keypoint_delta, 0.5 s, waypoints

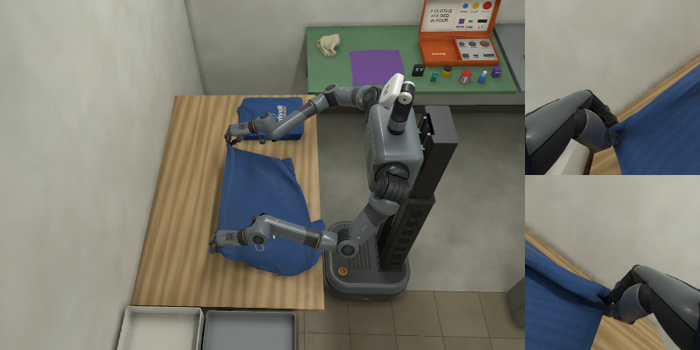R -231 1614 1343, -47 88 0, -88 -47 1, 0, tips 15 39 124, 24 52 125, 6 50 126, -13 48 121. L -263 1623 812, -47 88 1, 88 47 -1, 2, tips 14 -36 124, 24 -54 125, 6 -55 126, -13 -47 121. Base. Camera 1758, -4 81 58, 100 5 0

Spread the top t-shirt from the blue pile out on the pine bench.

R445548500514505500506503500t506532485i499482492m500490494r500500500 L454542499488495502496497502t506469487i499518492m500513494r500500500 B500500500
